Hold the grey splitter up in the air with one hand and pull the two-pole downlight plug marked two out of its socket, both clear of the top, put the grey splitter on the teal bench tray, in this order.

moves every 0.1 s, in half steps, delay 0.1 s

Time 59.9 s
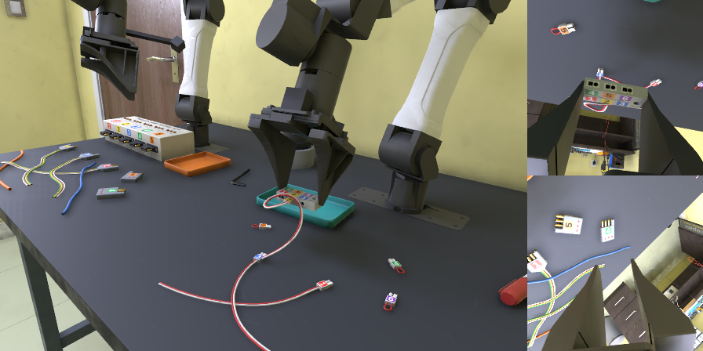C520 R440524421512585448538448424032 L518548359474591467578500438059

R544480460520514464500 L493412504499542506500
R544480460521514465500 L491418508499542506500
R542480461521514465500 L489424512499542506500
R544478460521516465500 L481434519498542504500
R542478459520516464500 L476444525498540504500
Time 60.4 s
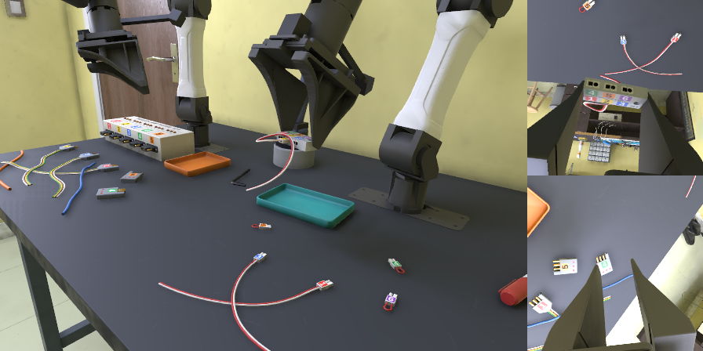C520 R450519412531586460515454413032 L516529361460589477553502415059

R542478459520514464500 L467456530499540506500
R544480460520514464500 L462466536499540506500
R545480462521514465500 L454476543499542506500
R546482461521514465500 L449484547499542506500
R547482463521514465500 L446490549499542506500
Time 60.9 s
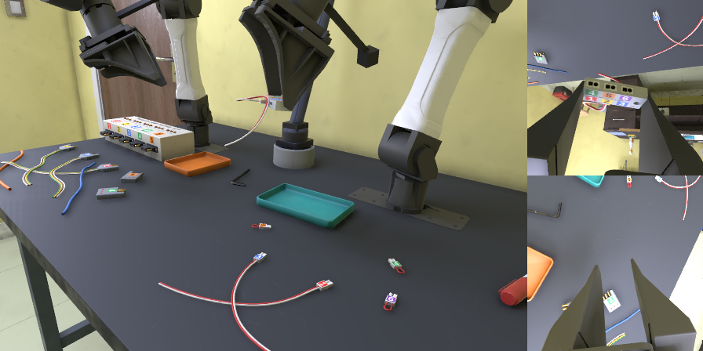C520 R460514403551580468493467406032 L509519368452587491523502403059

R547484463520514464500 L444492550499540506500
R550488466519514467500 L445494552499540506500
R548492472519514467500 L447494550499540506500
R546496475517512470500 L451494546498536504500
R540498481514510474500 L456494540498532504500
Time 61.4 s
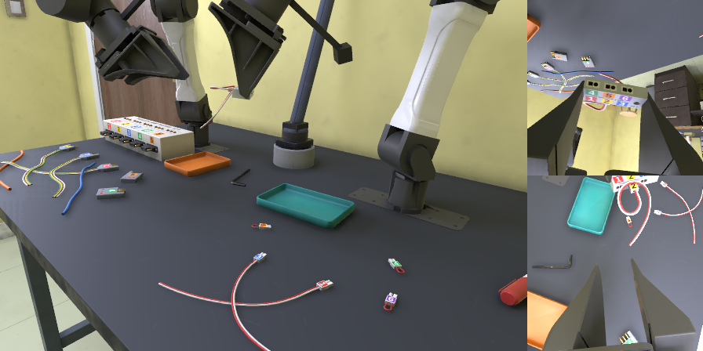C520 R471511395568568473476487404032 L497517380448585507490502401059

R534500486512508481500 L464496533499526506500
R527500490509506485500 L471496525499522506500
R516500495505504490500 L482498516499514503500
hold
hold
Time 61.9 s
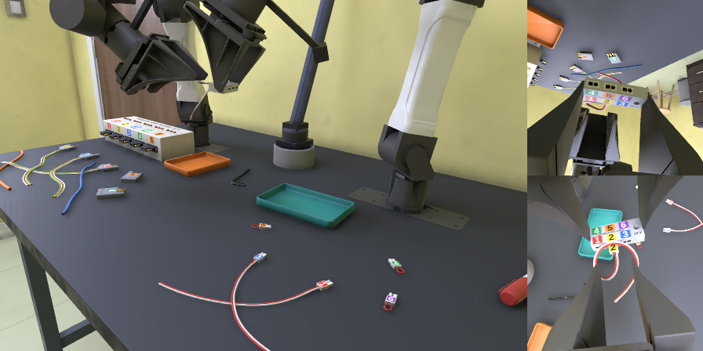C520 R478511392577559475469500405032 L489516387448584516470500405059

hold
hold
hold
R510502496501498502487
R517506494501496502500
R520510494502496503500
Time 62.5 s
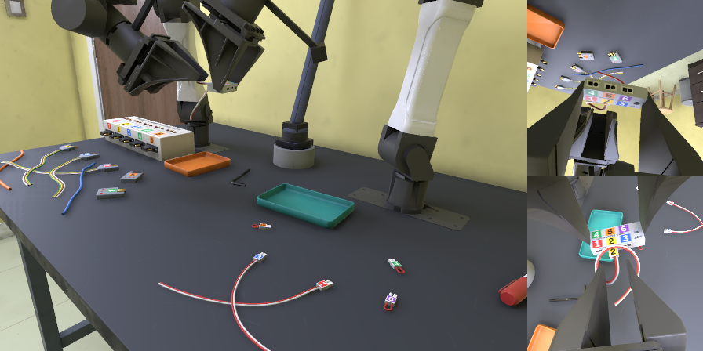C520 R479511392577559475469500405019 L489516387448584516470500405059

R517510494502496503500
R511506495
hold
hold
hold
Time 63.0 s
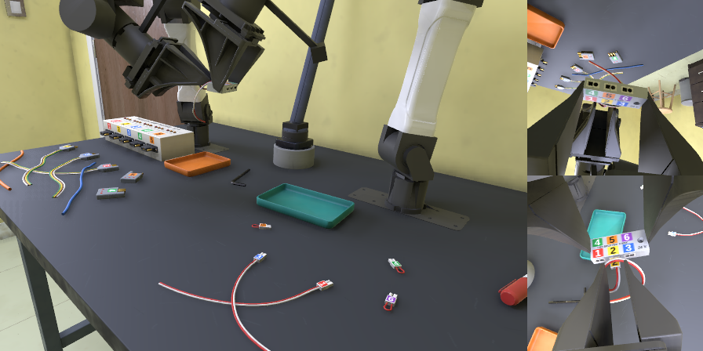C520 R482513391576561478472501404019 L489516387448584516470500405059

hold
hold
hold
hold
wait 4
R499508498
